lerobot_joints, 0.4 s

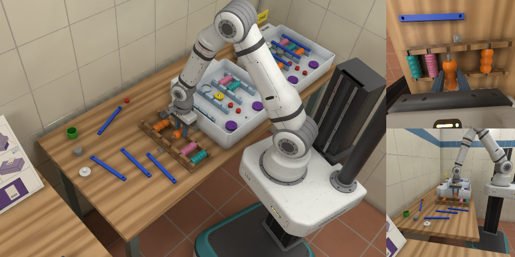R joints 64 36 126 0 18 102, 243 -372 83, 0 0 -100, 24 -97 0, 30. Torso joints 553. Base. Camera 796 485 1255, -38 -54 -75, -85 51 7
{"j1.pos": 63.9, "j2.pos": 35.6, "j3.pos": 126.2, "j4.pos": 0.1, "j5.pos": 18.3, "j6.pos": 102.4, "grip.pos": 27, "t1.pos": 552.7, "forward.pos": 0.0, "left.pos": 0.0, "turn_left.pos": 0.0}

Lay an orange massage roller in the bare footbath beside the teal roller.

{"j1.pos": 74.9, "j2.pos": 28.3, "j3.pos": 128.0, "j4.pos": -0.2, "j5.pos": 24.0, "j6.pos": 91.6, "grip.pos": 0, "t1.pos": 552.6, "forward.pos": 0.1, "left.pos": 0.0, "turn_left.pos": 0.0}
